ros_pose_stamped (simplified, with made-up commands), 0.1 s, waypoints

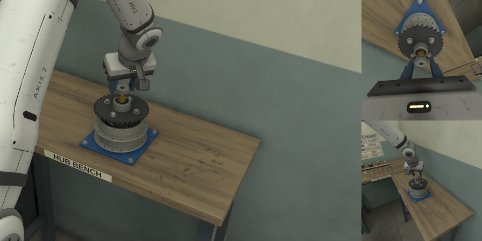R 621 259 989, 20 39 -90, -89 45 0, 42. Camera -81 -366 1581, 69 43 -59, 59 -80 11
pose: {position: {x: 0.6208, y: 0.2593, z: 0.9895}, orientation: {x: -0.509, y: 0.830, z: 0.116, w: 0.194}}
gripper: {position: 0.0417}

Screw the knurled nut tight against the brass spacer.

pose: {position: {x: 0.6218, y: 0.2594, z: 0.9894}, orientation: {x: -0.644, y: 0.741, z: 0.125, w: 0.146}}
